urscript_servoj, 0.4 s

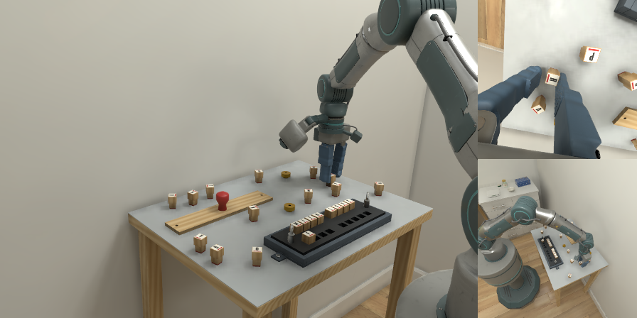R joints 37 49 78 0 53 -31, 560 -393 27, 0 1 -100, 11 99 1, 29. Torso joints 109. Camera -35 643 494, 63 -70 -34, -74 -67 2
servoj([0.6411, 0.8586, 1.3537, 0.0069, 0.9284, -0.5385])
rq_move(174)
set_torso([0.109])

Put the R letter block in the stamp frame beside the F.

servoj([0.6416, 0.8600, 1.3519, 0.0073, 0.9302, -0.5392])
rq_move(255)
